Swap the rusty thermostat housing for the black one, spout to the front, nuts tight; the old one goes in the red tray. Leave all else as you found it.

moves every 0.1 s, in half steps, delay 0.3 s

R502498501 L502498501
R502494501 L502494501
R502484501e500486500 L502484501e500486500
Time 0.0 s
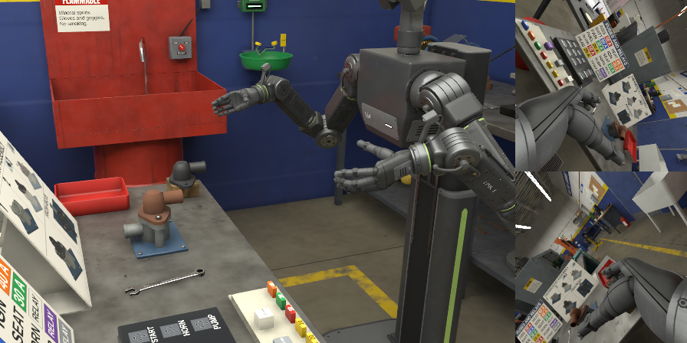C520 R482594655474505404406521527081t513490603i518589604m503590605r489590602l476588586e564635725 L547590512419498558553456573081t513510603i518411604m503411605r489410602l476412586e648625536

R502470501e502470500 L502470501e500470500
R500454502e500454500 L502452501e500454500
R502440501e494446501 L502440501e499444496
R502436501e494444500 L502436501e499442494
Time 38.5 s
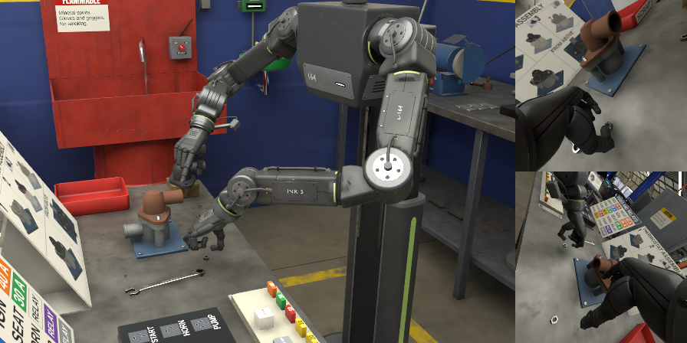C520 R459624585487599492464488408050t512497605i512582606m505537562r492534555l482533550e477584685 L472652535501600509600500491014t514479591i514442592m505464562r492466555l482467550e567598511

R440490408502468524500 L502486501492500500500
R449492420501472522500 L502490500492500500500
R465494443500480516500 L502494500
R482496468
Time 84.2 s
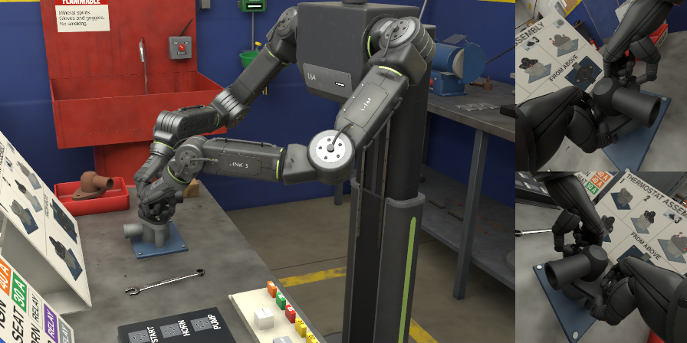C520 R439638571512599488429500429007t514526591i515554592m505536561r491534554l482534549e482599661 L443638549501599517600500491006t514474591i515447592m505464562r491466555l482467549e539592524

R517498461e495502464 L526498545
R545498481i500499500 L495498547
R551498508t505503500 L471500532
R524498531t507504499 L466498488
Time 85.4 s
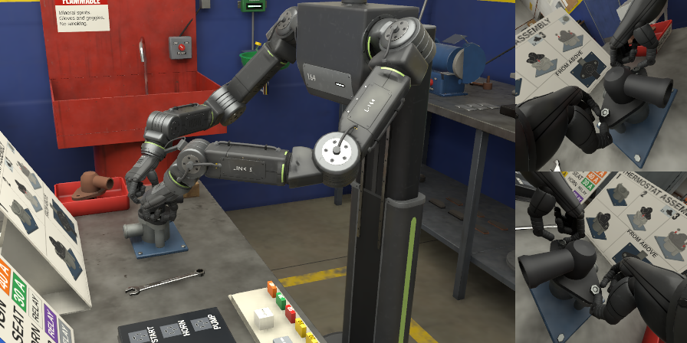C520 R433639571513598488429500429006t514526591i515553591m505536562r491534555l482533550e479597660 L446638544501599517600500492006t514474591i515446592m505464562r492466555l482467550e543593520

R487500540t503502500 L479498456
R459500518t500501500 L512500456
R451502496t499500500 L536498472
R479502472 L537500515e532512482
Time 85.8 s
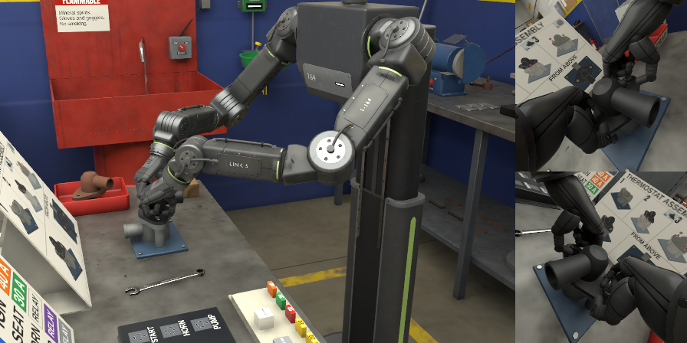C520 R439638571512599488429500430006t515526591i515553591m505536562r491534555l482533550e482599661 L443638549501599517600500491006t514474591i515447592m505464562r492466555l482467550e539592524

R517498461 L526498545e514510499
R545498481 L495498547
R551498506 L471500532
R526500529t508503500 L464498488
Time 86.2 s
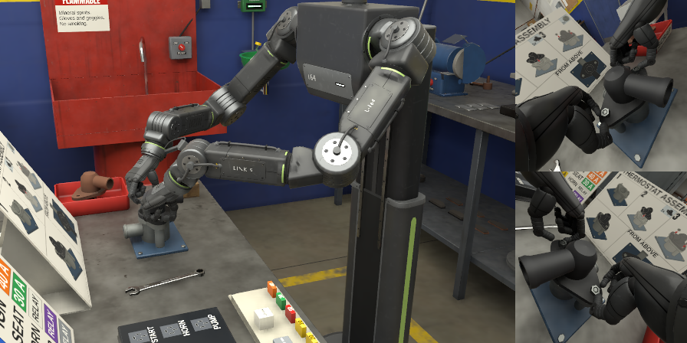C520 R433639571512598488429500429007t514525591i515553591m505536562r491534555l482533550e479597660 L446638544501599517600500492006t514474591i515447592m505464562r492466555l482467550e543593520

R487500540t503501499 L479500456
R462500520t501500500 L512500456
R450500498t499500500 L537500468
R464500488 L537500491
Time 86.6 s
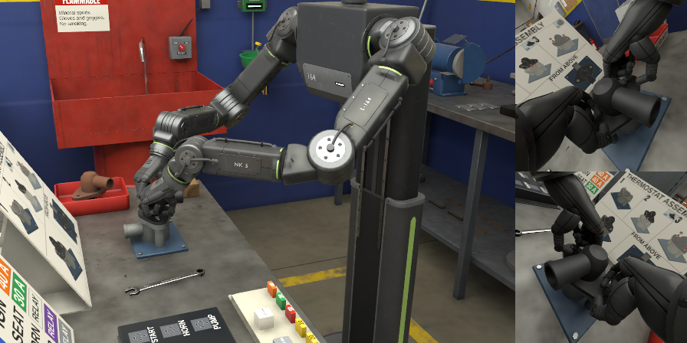C520 R439638571512599488429500430006t514526591i515553591m505536562r491534555l482533550e482599661 L443638549501599517600500491006t514474591i515447592m505464562r492466555l482467550e539592523

R483498488t499500500
hold
R501498498
hold
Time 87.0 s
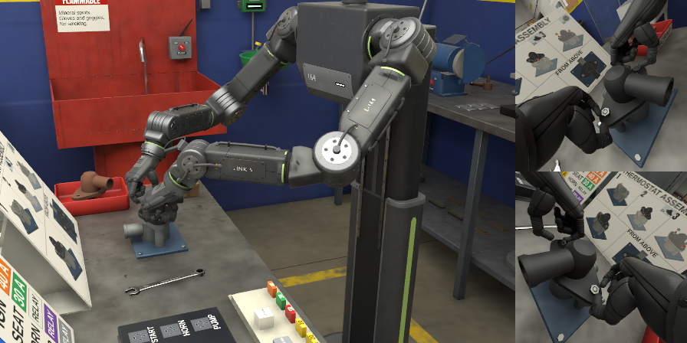C520 R432639572513598488429500429006t515526590i515553591m505536562r491534555l482533550e479597660 L446638543501599517600500491006t514474591i515447592m505464562r492466555l482467550e543592520

hold
R520498483 L504498526
R538498470 L503498547
R552498485 L484498549
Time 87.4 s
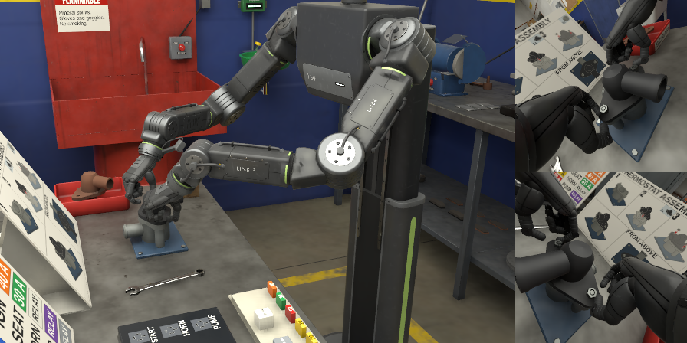C520 R431639571512599488429500430006t514526590i515553591m505536562r491534555l482533550e479597659 L447638543501599517600500491006t514474591i515446592m505464562r492466555l482467550e544593519

R556498511t507500501 L467500541i501506498
R533498533t510500501 L467498494
R493500537t508501500 L483498457t500498499
R461502518t502501500 L513500451t500501500i500499501
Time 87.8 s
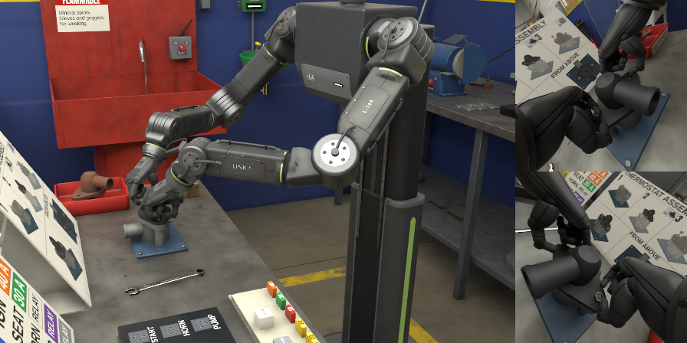C520 R435639570512598488429500430007t506525590i515553591m505536562r491534555l482533550e480598658 L445638549502598517600500491006t514474591i515446592m505464562r492466555l482467550e543593521

R449502494t500501500 L534500471t498498499i500499501
R479502472t498500500i499494498 L537500515
R515498461i500499500e495502464 L524498546
R545498481t500504499i500498499m500500499r500500499 L495498547
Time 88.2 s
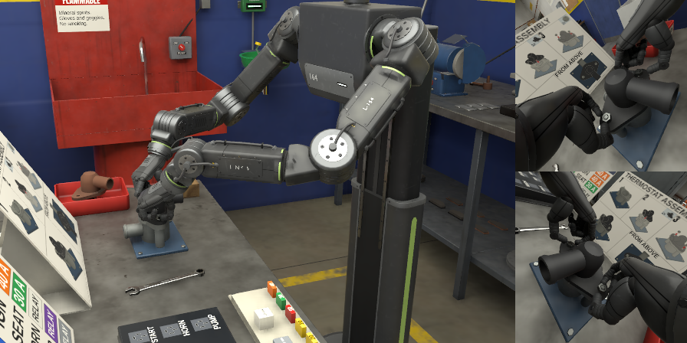C520 R436639573512599488429500429007t516526591i515555592m505536562r491534555l482533550e481598662 L444638544501598518600501492006t515475591i515448591m505464562r492466555l482467550e539591522

R551500506t504506499i501497499m500500497r500500497l501500498 L471502534
R524500529t506506498 L466500488i500504499
R487500540t502500500i500502501m500500502r500500501l500500501 L479498456i500501499
R460498520 L512498456
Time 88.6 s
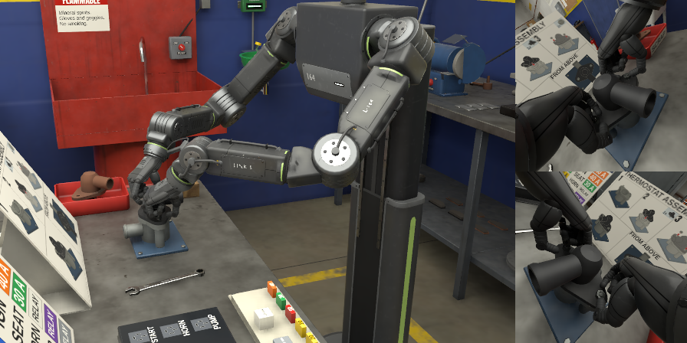C520 R436638570512598488429500429007t511525591i515552591m505536561r491534555l482533550e480598659 L446638550501599517600500491007t514474590i515446592m505464562r492466555l482467550e542594522

R452500498t500497501 L536498472i500499500
R473502476i498497499r500500501 L535502516
R515500461 L522500546
R543498481 L493498547
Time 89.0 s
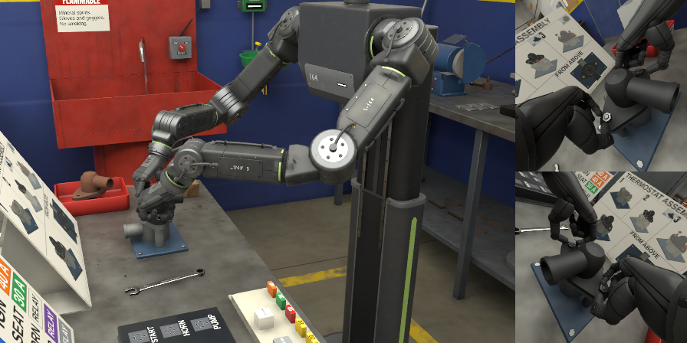C520 R436638572512599488429500429006t515527590i515555593m505536562r491534555l482532550e481598662 L444638543501598518600501492007t515475591i515448591m505464562r492466555l482467550e539591522

R551498506i500499500 L471500534i501505499
R528500528t505502500 L467498485i500503499
R489500538t503501500 L481498455i500501500
R462500520 L512498456
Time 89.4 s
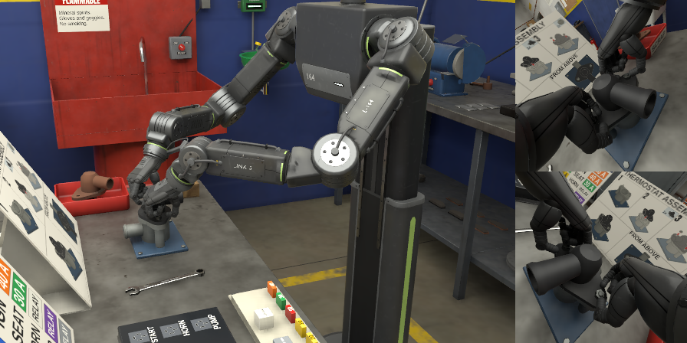C520 R436639570512598488429500429008t510525590i515553592m505536562r491533555l482533550e480598659 L445638550501599517600500491007t514474590i515446592m505464562r492466555l482467550e542594522

R451500496t501500500 L536500472e533504467
R481502472i500495498 L537500515
R517498461 L526500545
R544498479i500500499 L493498547
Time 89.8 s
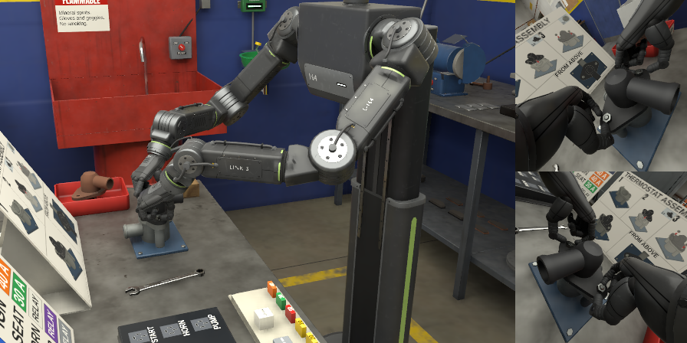C520 R435639573512599488429500429007t515526590i515554592m505536562r491533555l482533550e481598662 L444638544501598517600500492007t515475591i515447592m505464562r492466555l482467550e539592523

R549500506t504503499i500501500 L471500532
R524500529t505504500 L464498488i500504499
R487500540t502502500 L479498458i500501500
R462500520t500501500 L512498456
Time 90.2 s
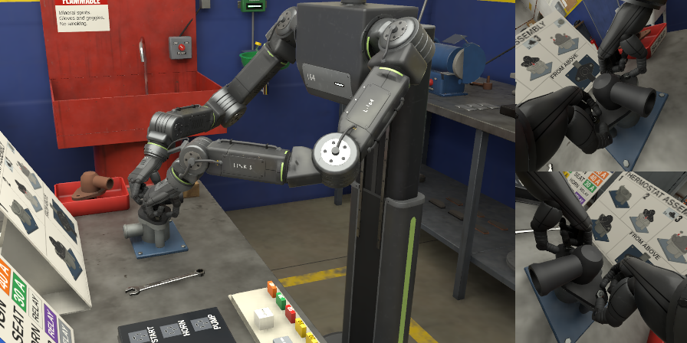C520 R437638570512598488429500429008t512524591i515552591m505536562r491533555l482533550e480598659 L446638550501599517600500491007t514474590i515446592m505464562r492466555l482467550e542593521

R451500496t500499500i500497499 L536500472i500499500
R480500470i500494498 L538500513t498497499
R516498459i500498500 L525498543t500499500
R544498479t501502500 L495498545
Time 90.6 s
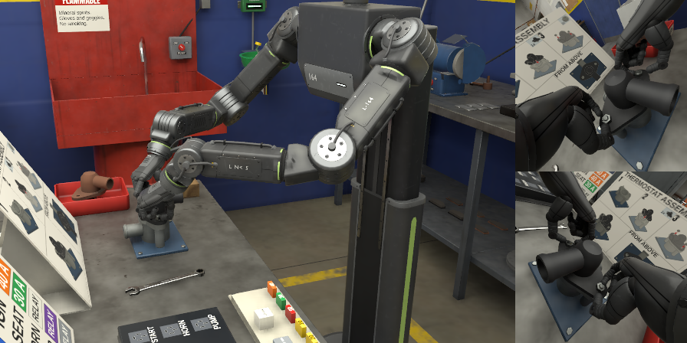C520 R435639573512599488429500429006t515527590i515555592m505536562r491533555l482533550e481598663 L444638544501598517600500491007t515475591i515448592m505464562r491466555l482467550e539591522

R552500503i500501500 L470500530i501507498
R526500529t507503499 L466500486
R489500540 L479498458i500501500
R462500520t501501500 L512498458
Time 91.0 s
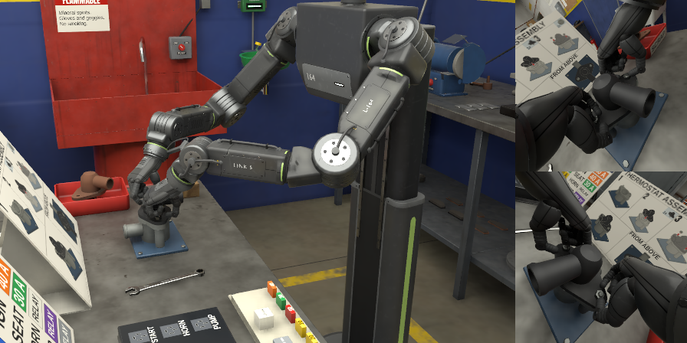C520 R436638570512598488429500429008t511524591i515552592m505536562r491533555l482533550e480598659 L446638550501599517600500491007t514474591i515446592m505464562r492466555l482467550e542594522

R450502498t499500501 L536500472
R473502476i499495499 L537502515
R513498462 L522500546
R540500480t500503499i500499500e506506492 L493498547
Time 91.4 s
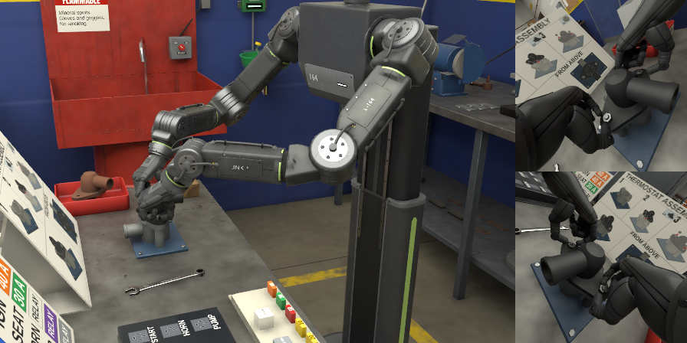C520 R436639572512599488429500429007t515527590i515556592m505536562r491533555l482533550e481598662 L444638543501598517600501492007t515475591i515447592m505464562r492466555l482467550e539591522

R546502503t503504499 L469502534
R519502528t504504499 L464500486i501504499
R487500540 L477498458i500501500
R464498521 L510498458
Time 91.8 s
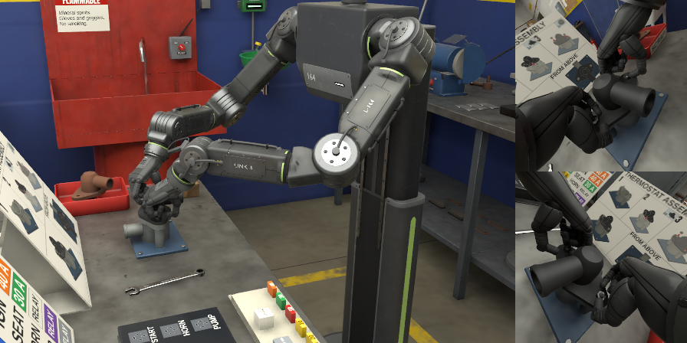C520 R436638569512599488429500429008t512524591i515552592m505536562r491533555l482533550e480598659 L446638550501599517600500491007t515474591i515446592m505464562r492466555l482467550e542594522

R455500503 L535498467t497498499
R468500489 L533500485t496496498
R485498489
L512498499t499500500
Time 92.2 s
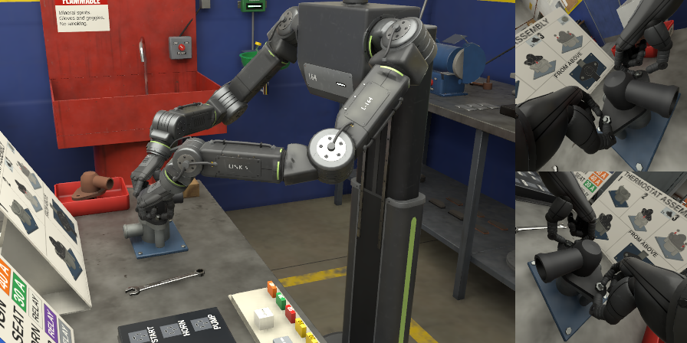C520 R435639573512599488429500429007t515526590i515555592m505536562r491533555l482533550e480597663 L444638544501599517600500492008t516476591i515448592m505464562r491466555l482467550e539591523

hold
hold
hold
R520500483 L497500511498486500500
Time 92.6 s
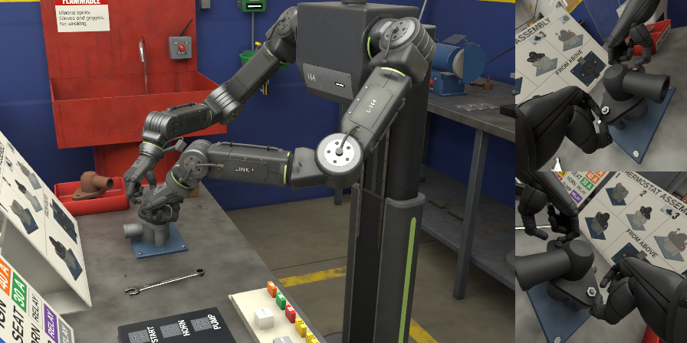C520 R432639572512599488429500430006t515526590i515553592m505536562r491533555l482533550e478596660 L447638543501599517600500491006t514474590i515447592m505464562r492466555l482467550e543593520

R538500470 L492500518496472499500
R551498481 L491498523496460499500
R550500504 L495498520496456499500
R529500524 L501498512494454500500e493512529
R492498535t508500500 L505498503494454501500
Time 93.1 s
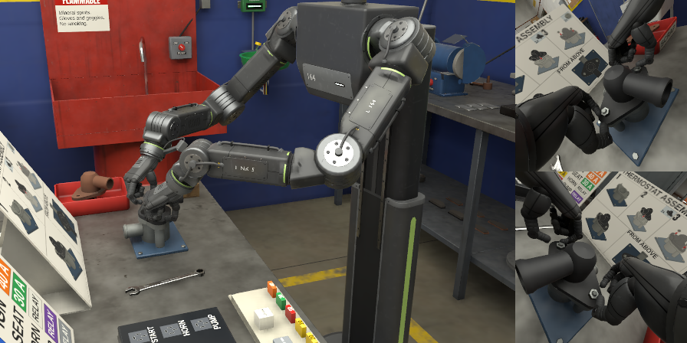C520 R433639570512599488429500430005t509527589i515553592m505536562r491533555l482533550e479597659 L446638544500599516600500498006t514474590i515447592m505464562r492466555l482467550e543594521

R464500521t502500500 L502500501494454500500
R457502501 L501500504494458500500
R485500475t498500500i500496498 L500498506494470500500i500501499
R519498462 Li500501499
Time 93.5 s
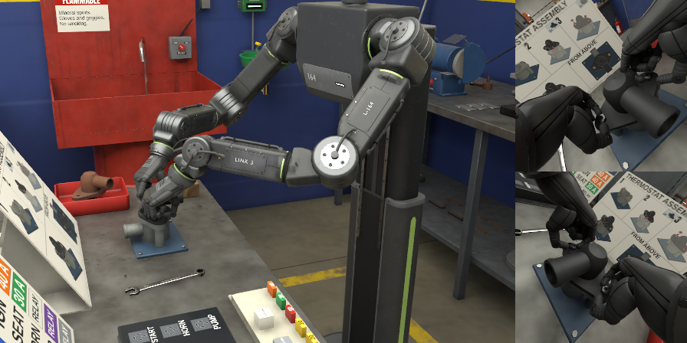C520 R438638572512599488429500429008t515526590i515556593m505536562r491533555l482533550e481598662 L445638546497599513597500523007t514474590i514446592m505464562r492466555l482467550e542596526

R541498475i499500500
R543500498500498502500i500500501 L503500495500498500500
R521500511502488501500t502503500
R496498516503478503500t501501500
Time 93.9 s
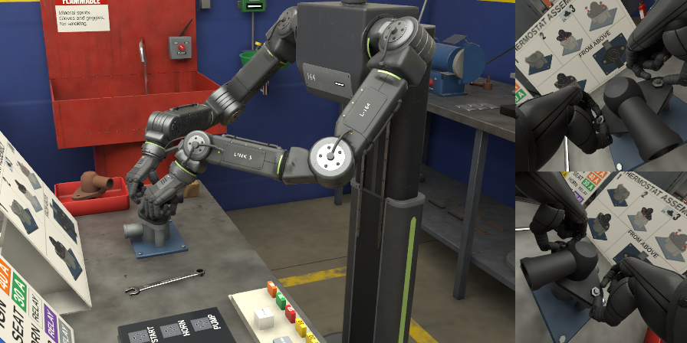C520 R434639571512598488429500429008t513524591i515552591m505536562r491533555l482533550e479597659 L445638547495599510591500541007t514474590i515447592m505464562r492466555l482467550e541598530

R482498511503468505500 Li500501500
R483498504504466507500
R490498502506464507500
R496498501506466507500
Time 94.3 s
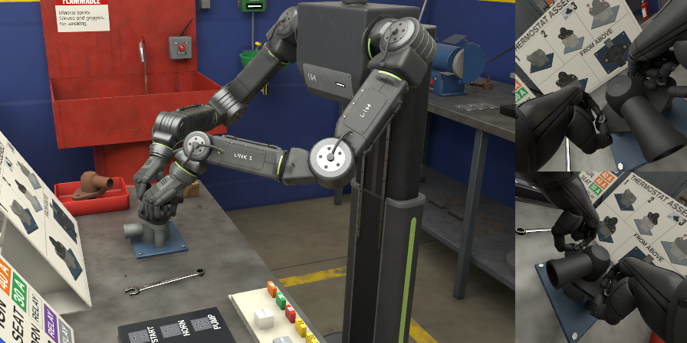C520 R438639571512599490433500426005t515526590i515553592m505536562r491533555l482533550e480597661 L445638546495599510591500542007t514474590i515447591m505464562r492466555l482467550e541598530

R500498500503476503500i500501500
R502498500
hold
hold
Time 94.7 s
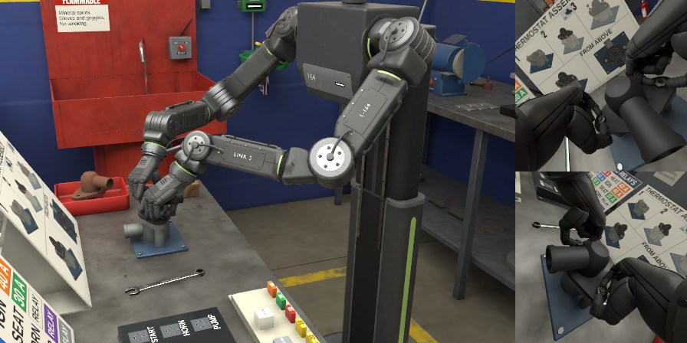C520 R436639571510599495449500414005t515526590i515552592m505536562r491533555l482533550e476594661 L445638547495599509591500542007t514474590i515447591m505464562r492466555l482467550e541598530

hold
R504498499500514500500t499497500i499503500 L502498501500514500500t500503500i500498500
R504498501500528500500 L502498500500530500500
R504498501500540500500t500497500 L502498500500540500500i500497500
R502498501500542502500 L501498498500544500500
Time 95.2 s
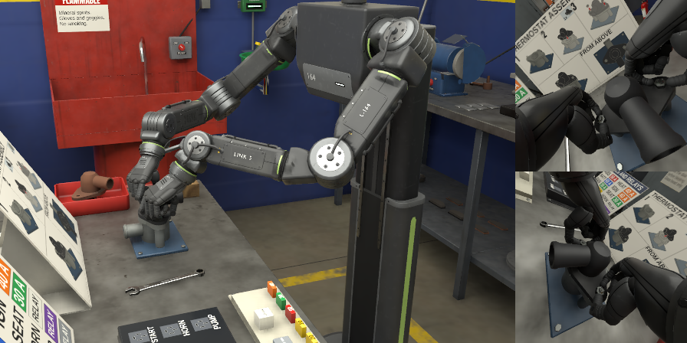C520 R435639571509599495454500411006t515526590i515553592m505536562r491533555l482533550e475593661 L445638547495599509591500542007t514474590i515447591m505464562r492466555l482467550e541598530

R502500500500530502500 L502498500500544500500i500499500
R502498500 L502500500500544500500
R502498500500506500500 L501498498500544502500
L500498500500542502500
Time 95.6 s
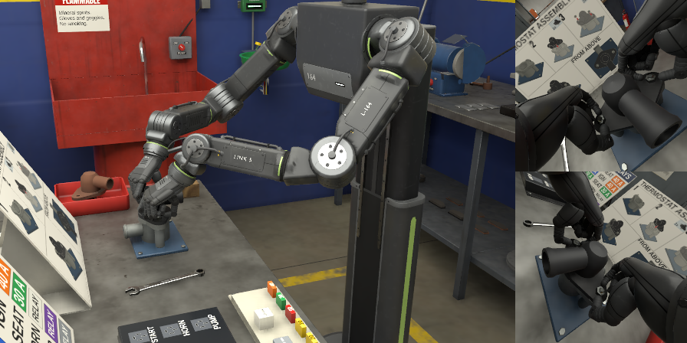C520 R436639571509599494438501421011t514523590i514556592m505536562r491533555l482533550e478596661 L445638547497599510597500524011t514477590i515444592m505464562r492466555l482467550e542596527

L502498500500530502500
hold
L502498500502506500500
hold
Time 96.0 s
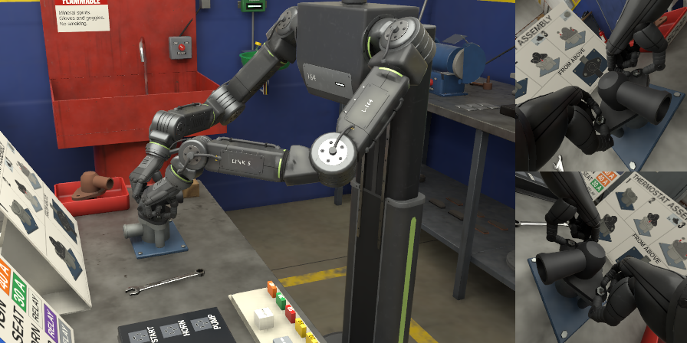C520 R436639571508599493433500426011t515523590i514556592m505536562r491533555l482533550e479597660 L445638547500600510600500499011t514477590i515444591m505464562r492466555l482467550e541593523

hold
L502498501500500500500
Rt500505500i501495500 Lt500495500i500505500
hold
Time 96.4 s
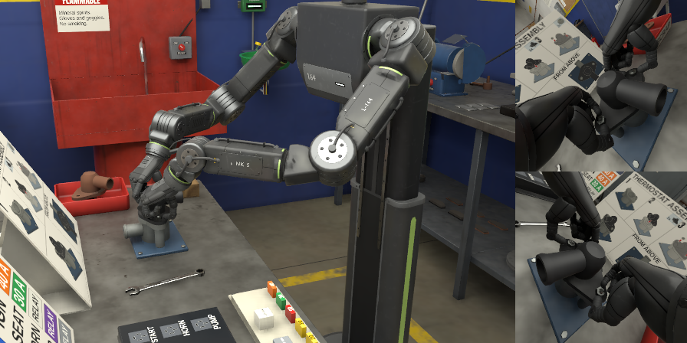C520 R436639571508599493433500426011t515523590i514556592m505536562r491533555l482533550e479597660 L444638547500599511600501491011t514477590i515444591m505464562r492466555l482467550e541592522

Ri501495500 Li500505500
Ri500495500 Li500505500
Rt500496500i500495500 Li500505500
Rt500500499i500496498 Lt501499499i501504498
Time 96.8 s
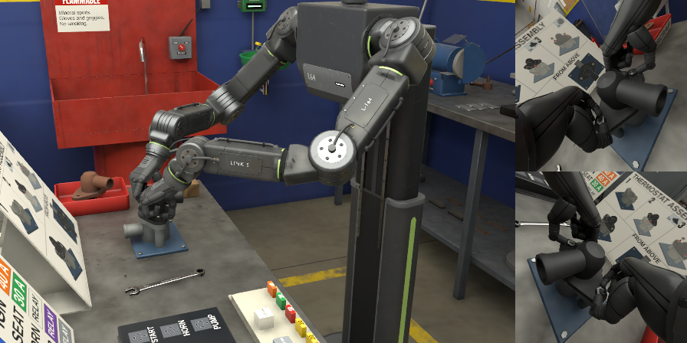C520 R435639571508599493433500426005t515527590i515552592m505536562r491533555l482533550e479597660 L444638547500599511600501491005t514473590i515448592m505464562r492466555l482467550e541592522

Rt501510494i502489492m500500498r500501498l501501498 Lt501490494i502511492m500500498r500500498l501500499
Rt502519489i504483486m500500497r500500497 Lt502482489i504517487m500500497l501500498
Rt503520488i505481485 Lt503481488i505519486r500500498
Rt503521488i505479485m500500497r500500498l501500498 Lt503479487i505521485m500500497r500500498l501500498
R504498501500508500500m500500497r500500498 L504498501500504500500r500500498l501500498
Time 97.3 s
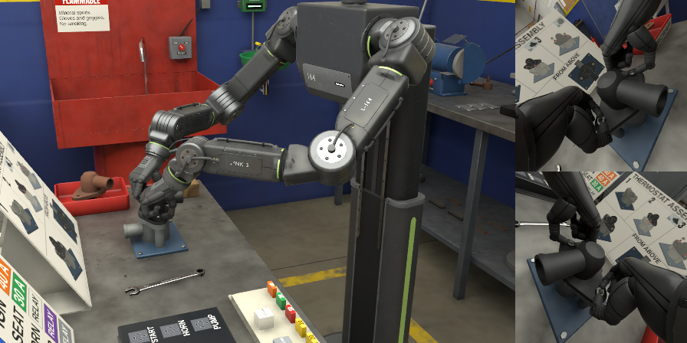C520 R435639571508599493433500426003t515527590i515549591m505536562r491534555l482533550e479597660 L444638547500599511600500491003t515472590i515451592m505464561r492466555l482467549e540592522

R504500501500522500500t503521487r500500498l500500498 L504498499500510500500m500500497r500500498
R504500501500536500500i505479484m500500497r500500498l500500498 L504500499500516500500i505521484r500500498l500500498
R505500503500544502500 L504500501500520500500
R507500502500546502500m500500497r500500498l500500498 L504500501500522500500m500500498r500500498l500500498
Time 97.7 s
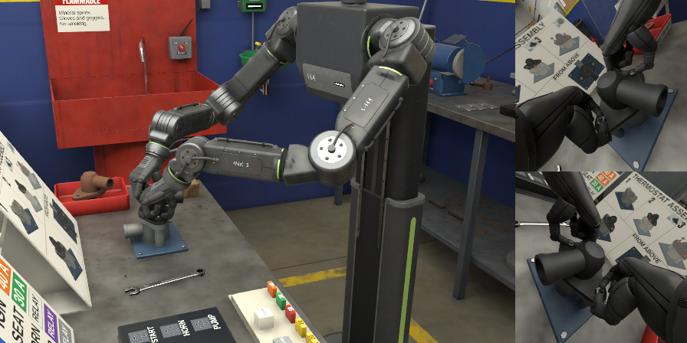C520 R435638571508599493432500426002t515528590i515549592m505536558r492534552l483533547e479597660 L444638547500599511600501491002t515472590i515450592m505464558r492466552l483467547e540592522

R506500500500548500500 L504500501500522500500
R506500500500548500500 L504500501500522500500
R506500500500548500500i505479483m500501499r500501499l500501499 L502500501500522500500m500499498r500499498l500499499
R506500500500548500500e517514469 L502500501500522500500
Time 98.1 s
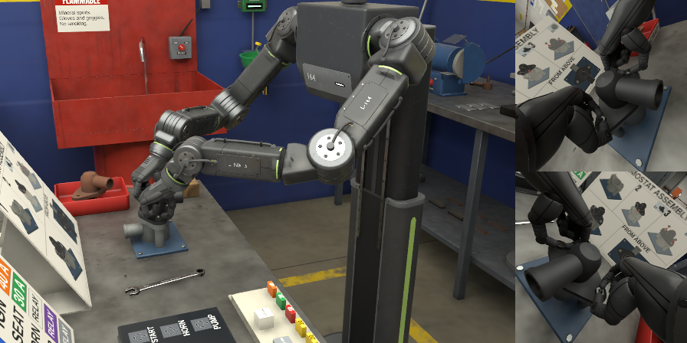C520 R435638571506600492418500443002t515528590i515549592m505536555r492534550l482533545e482600658 L444638547502599511598500481002t516472590i515450592m505464555r492466550l482467545e540591521

R506500500500548500500 L502498501500522500500
R506500500500540500500 L504498501500518502500
Rr500501499l500501499
hold
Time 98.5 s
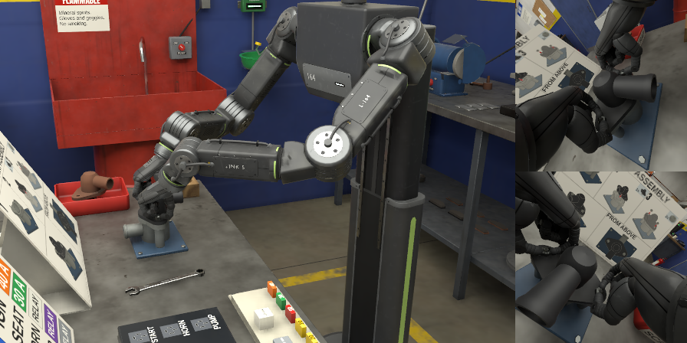C520 R435638571504599491405500468003t515528590i515549592m505537553r492534548l482534544e486603653 L444638547503599510595500468003t516472590i515451592m506463553r492466548l482466543e538589521

L504498501498502500500
hold
hold
R504500501500486500500t503516490i504483488r500501500 L504500501500484500500t501484490i504517488r500499500l500499500e501498496
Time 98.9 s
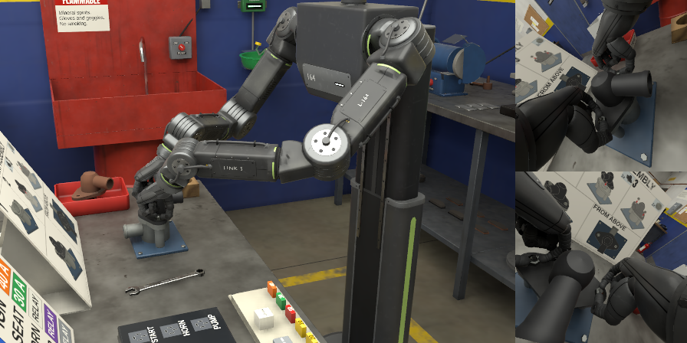C520 R435638571502599490401500484003t514528590i515549592m505537553r492535547l481535543e488604650 L444638547503599510592501461003t516472590i515451592m506463553r492466548l482466543e537589521

R504500501500470500500t501506497i501493497 L504500501500470500500t500494497i501507497
R504500501500458500500t500499500i500501500r500499500 L504500501500458500500t500501500i500499500r500501500l500501500
R504500501500454500500r500499500 L504500501500454500500t500502500r500501500l500501500
R502500500500454500500t499497500i500502500 L504500501500454500500t501503500i500498500
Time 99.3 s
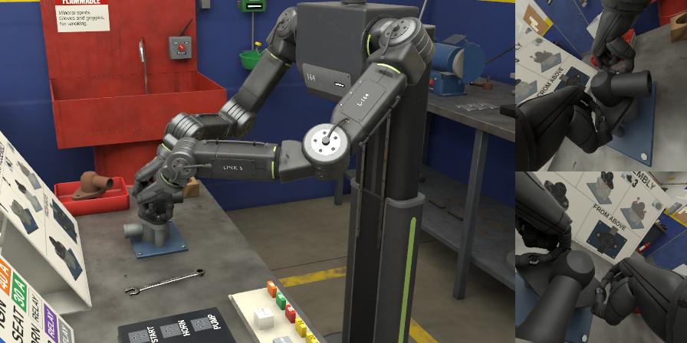C520 R435638571502599490401500483003t514528590i515549592m505537553r492535547l481535543e487604650 L444638547504599510593500462003t516472590i515451592m506463553r492465548l482466543e537588521

R502500500498454500500t500497500i500502500 L504498499500454502500t501503500i500497500
R502500500498454500500t500494500i500506499m500500501r500500501l500500501 L504498499500454502500t500504500i499494500m500500501r500500501l500500501
R502500500500454500500t500497500i499506499m500499505r500498502 L504498499500454502500t499503500m500501505r500501502l501501502
R500498500500454500500m500500505r500499505l501498504 L504498501500454500500m500500505r500499504l501501504
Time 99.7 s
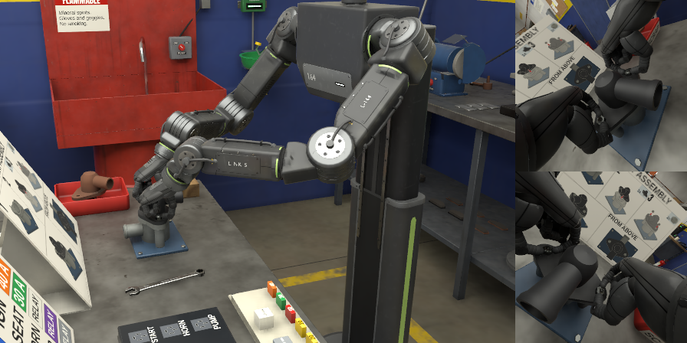C520 R436639571504600491409500459005t514527590i515551592m505537553r492535547l481535543e485602655 L445638547501599510599500486005t516473590i515449592m506463553r492466548l482466543e540590521

R500498500500454500500m500500505r500499504l501498505 L502500501500454500500i500499499m500500505r500500504
R500498500498454500500m500500505 L502500501500454500500t499500500m500500505r500501503
R500498500498454500500i500499500r500500502 L502500501498454500500i500501500r500501503l500500501
R500498500500454500500l500500501 L502498501498454500500m500500503l500500501
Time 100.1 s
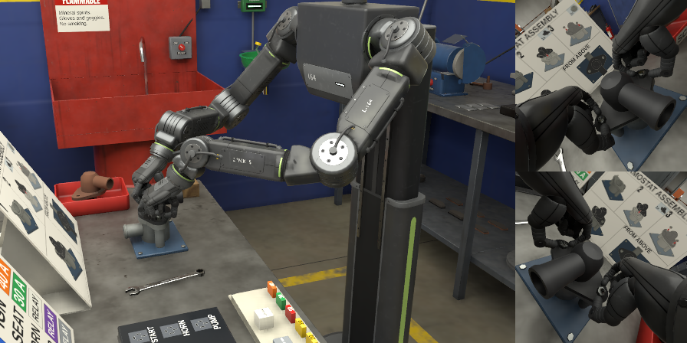C520 R436639571507600493423500436011t514523590i514557591m505536557r492533550l481535544e481599659 L445638547498599511599500513011t515477590i514443592m506463557r492466550l482467545e542594524

R502498500500456500500i500498500r500500502l500500501 L504498499498456500500l500500501
R502496500500470500500l500500501 L504498499500468500500l500500502
Rr500500502l500500501 Lr500499501
R502498500
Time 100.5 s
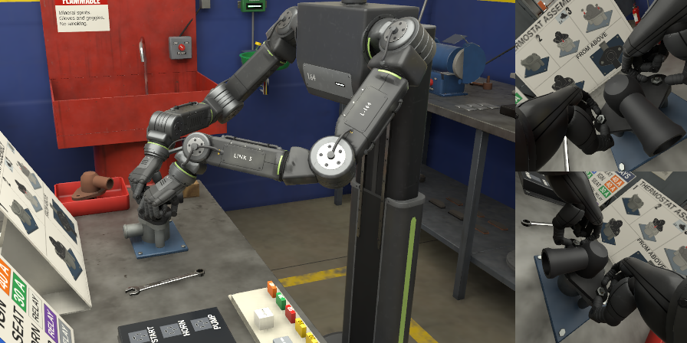C520 R436639571508600494443500418011t514523590i514557591m505536562r492533553l482533548e477595661 L445638547496599510592500539011t515477590i514444591m506463561r492467554l482467548e541597529

Ll500500501
hold
hold
Rt501504500i501495500 Lt500495500i501505500
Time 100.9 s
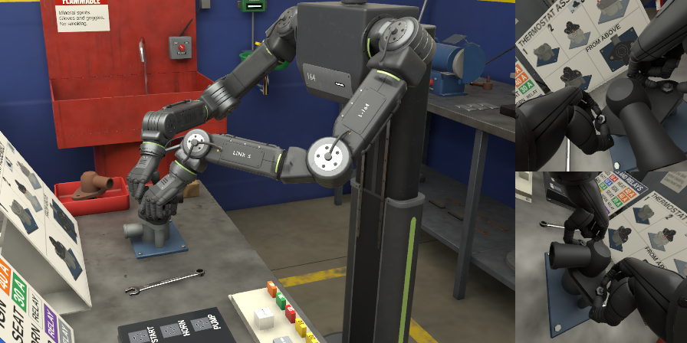C520 R435639571509600496454500411011t514523590i514556591m505536562r492533555l482533549e475593661 L445638547494599509586500552011t515477590i514444592m506463562r492466555l482467550e541598532

hold
Li501505500
Rt500502500i500495500 Li500501500
Rt500502500
Rt500498500i500499500 Lt500500499i500505498
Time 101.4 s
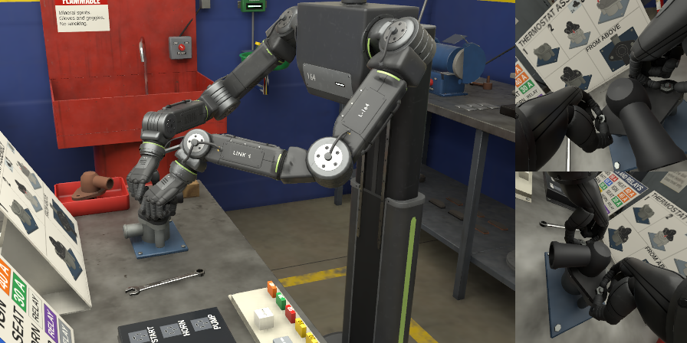C520 R435639571509600495454500411006t515526590i515552591m505536562r492533555l482533550e475593661 L445638547494599509586500551005t515473590i515448592m506463562r492466555l482467550e541598532

Rt501506496i502493495m500500499r500500499 Lt501491495i502513493m500500498r499500498l500499498
Rt502515491i503485489m500500497r500500498l500500498 Lt502483490i504519487m500500497l501500498
Rt502520488i504481485r500500497l501500498 Li504518487r500500497l501500498
Rt502519489m500500497 Lt502487493i503514491m500500497l501500498
R504498501500508500500t503521488i504479485m500500497r500500498l501500498 L502498501500508500500t502492496i502510494r500500498
R504498501500522500500r500500498 L502498501500522500500t502490495i502512493m500500497r500500498l500500498
